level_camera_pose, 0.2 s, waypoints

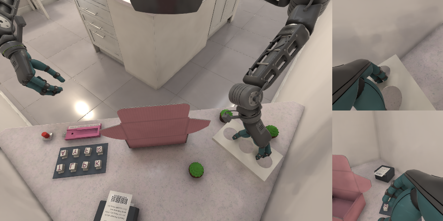R -369 413 384, 62 78 6, 11 0 -99, 30, tips 15 24 124, 24 69 125, 7 69 125, -10 40 66. L 302 583 226, 0 100 0, -68 0 73, 84, tips 15 3 125, 24 -96 126, 6 -96 125, -10 -41 59. Base. Camera 666, 0 83 55, 100 0 0
R408603346562578506511500401030t500500500i500500500m500500500r500500500 L575646306500600500432500573084t500500500i500500500m500500500r500500500 B500500500

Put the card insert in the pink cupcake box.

R408603346562578507511500401030m500501500 L573640314500600500444500583069t500494501i500504500m500503500r500499500
